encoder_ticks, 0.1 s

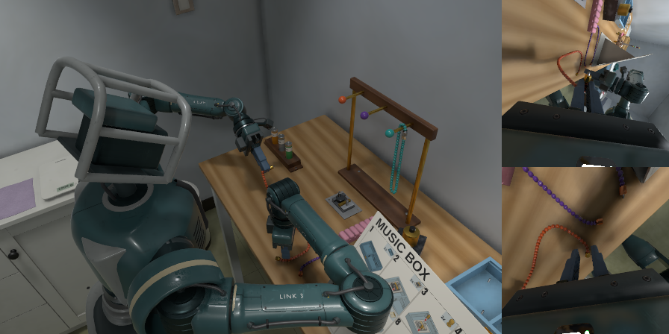R joints 86 30 -89 122 -94 91 -50, 338 -66 852, -1 0 -100, -63 -78 0, 22. L joints 89 72 -94 114 -37 52 19, 398 154 948, 0 -87 -50, -1 -50 87, 6. Torso joints 304. Base. Camera 60 -622 1690, 27 71 -65, 89 -44 -11
3024,2389,1030,3431,983,3078,1484,22,3063,2873,978,3349,1622,2640,2270,6,304,0,0,2048

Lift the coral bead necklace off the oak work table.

3024,2389,1030,3431,983,3078,1484,22,3063,2872,978,3348,1622,2641,2270,0,304,0,0,2048
